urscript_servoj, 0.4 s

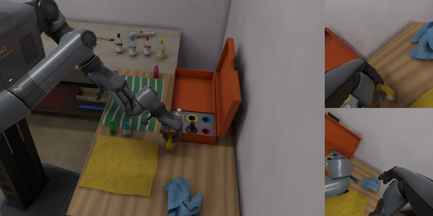R joints 76 58 -51 115 -117 92 -112, 503 -46 358, 0 0 -100, 100 0 0, 96, tips 17 -13 122, 29 106 124, 6 107 125, -18 107 121. L joints 30 13 -33 78 -1 -72 52, 661 113 73, -1 0 -100, -98 -21 1, 11, tips 17 -29 124, 25 -59 125, 6 -55 124, -13 -42 57. Torso joints 723. Base. Camera 861 -730 1027, -21 71 -67, 95 31 4
servoj([1.3258, 1.0039, -0.8892, 2.0004, -2.0459, 1.6136, -1.9559]) # right
rq_move(0) # right
set_thumb([0.017, -0.013, 0.122]) # right
set_index([0.029, 0.106, 0.124]) # right
set_middle([0.006, 0.107, 0.125]) # right
set_ring([-0.018, 0.107, 0.121]) # right
servoj([0.5224, 0.2244, -0.5701, 1.3670, -0.0251, -1.2591, 0.9093]) # left
rq_move(227) # left
set_thumb([0.017, -0.029, 0.124]) # left
set_index([0.025, -0.059, 0.125]) # left
set_middle([0.006, -0.055, 0.124]) # left
set_ring([-0.013, -0.042, 0.057]) # left
set_torso([0.723])
set_base([0.000, 0.000, 0.0000])

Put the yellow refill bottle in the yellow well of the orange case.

servoj([0.5429, 0.2296, -0.5420, 1.4387, -0.0064, -1.3450, 0.8780]) # left
rq_move(255) # left
set_thumb([0.018, -0.037, 0.122]) # left
set_index([0.025, -0.054, 0.123]) # left
set_middle([0.006, -0.051, 0.123]) # left
set_ring([-0.013, -0.041, 0.058]) # left
